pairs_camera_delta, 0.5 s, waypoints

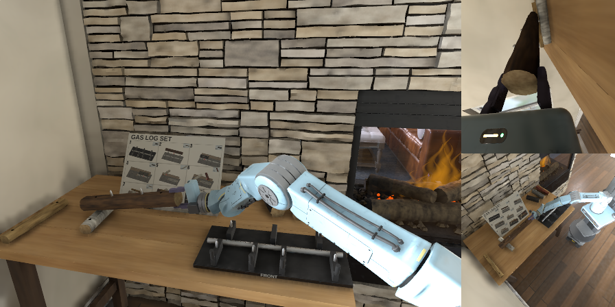R -180 171 1047, -94 10 32, 20 94 28, 47. Base. Camera 615, -2 -94 -33

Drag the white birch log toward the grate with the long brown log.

position x=+174 y=+11 z=-47 rotation rx=+0.6 ry=-0.8 rz=+1.1 grip=-10 | base forward=+0 left=+0 turn_left=+0.0
